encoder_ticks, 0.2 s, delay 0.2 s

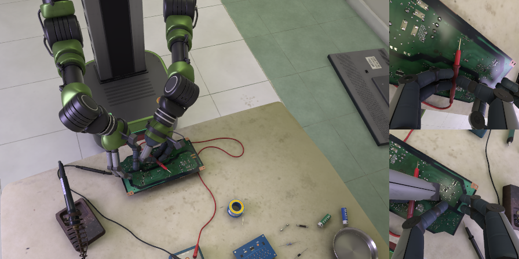R joints 3 34 71 39 -98 45, 753 -167 41, 58 13 -81, 53 -81 25, 22, tips 0 -20 145, 12 19 146, -12 19 147. L joints -20 39 57 40 -54 120, 739 -88 20, 24 -19 -95, 39 -88 27, 3, tips 0 11 129, 12 -9 130, -12 -10 130. Torso joints 500. Camera 1222 -239 971, -48 27 -84, 37 92 8
2084,2432,2854,2492,938,2563,22,0,-20,145,12,19,146,-12,19,147,1825,2494,2698,2503,1431,3414,3,0,11,129,12,-9,130,-12,-10,130,500

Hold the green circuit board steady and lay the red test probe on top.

2083,2432,2847,2489,943,2561,27,0,-25,148,12,19,147,-12,19,147,1826,2495,2694,2504,1432,3412,13,0,17,129,12,-15,130,-12,-15,130,499
